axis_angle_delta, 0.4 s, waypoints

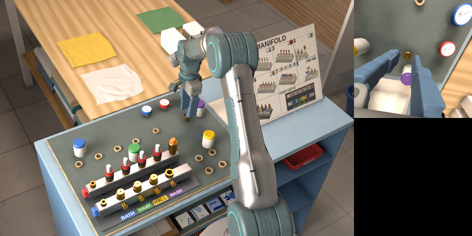R 624 -184 66, 0 1 -100, 100 -10 0, 32. Base. Camera -330 502 1172, 59 -40 -70, -52 -85 5

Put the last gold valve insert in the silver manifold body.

position: -0.3 0.1 -2.9; rotation: 0.11 0.11 -0.99 0.5
base: 0.0 0.0 0.0
